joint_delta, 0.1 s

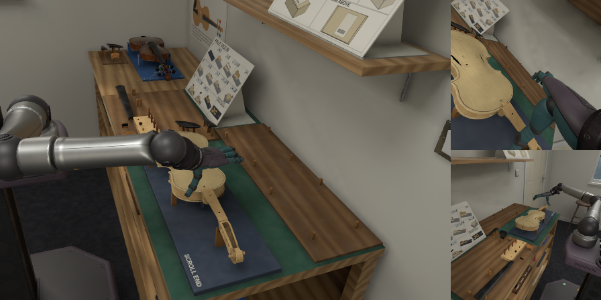R joints 95 79 95 73 -40 63 -54, 499 -380 164, 24 13 -96, 87 42 27, 96, tips 15 -36 106, 21 129 107, 4 130 108, -13 131 104, -31 125 83. Torso joints 626. Base. Camera 169 -1175 775, 36 78 -52, 92 -37 8

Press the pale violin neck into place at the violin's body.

R451517514432505610403500t500500500i500500500m500500500r500500500l500500500 B500500500
